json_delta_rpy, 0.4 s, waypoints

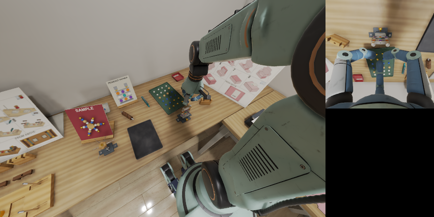R 299 -111 163, 0 0 -100, 49 87 0, 18, tips 0 -18 133, 14 8 132, -14 8 132. Base. Head -28 55. Camera 44 176 605, 51 -27 -82, -47 -88 0

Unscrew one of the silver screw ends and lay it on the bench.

{"arm": {"position": {"x": -1.3, "y": 1.8, "z": 0.0}, "rotation": {"roll": 0.0, "pitch": 0.0, "yaw": -20.0}, "grip": 0.14, "thumb": {"thumb_x": 0.0, "thumb_y": 0.0, "thumb_z": 0.7}, "index": {"index_x": 1.3, "index_y": 1.0, "index_z": 0.6}, "middle": {"middle_x": -1.3, "middle_y": 1.0, "middle_z": 0.6}}}
